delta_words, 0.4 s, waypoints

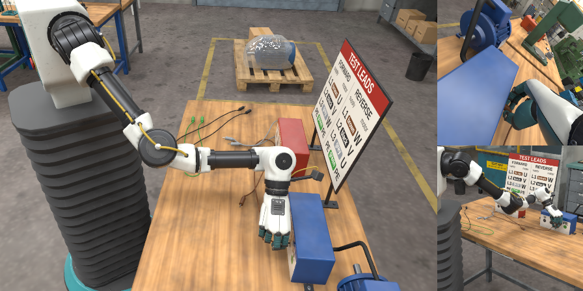R 173 726 530, 0 100 0, -7 0 -100, 7, tips 15 34 124, 24 58 125, 7 55 125, -10 41 63, -21 39 58. Base. Camera 780, 1 61 79, 100 -2 0

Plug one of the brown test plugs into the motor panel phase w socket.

R right 12 up 2 away 2 cw 6 close 7t502517494i498491498m499492496r500500496l500500497 B500500500
